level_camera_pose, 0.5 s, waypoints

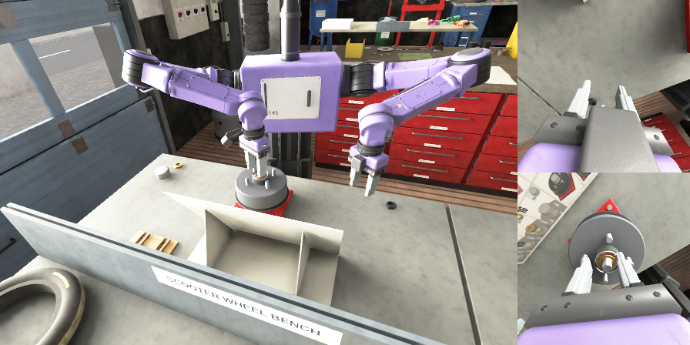R -40 506 718, 0 100 0, -63 0 77, 46. L 274 524 624, 0 100 -1, -49 0 87, 48. Base. Camera 672, -4 59 81, 100 7 0
R490627429500600500437500577046 L568631406500600499451500587048 B500500500

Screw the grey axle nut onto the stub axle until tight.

R457625417500600500437500577046 L601648419500600500435500576048
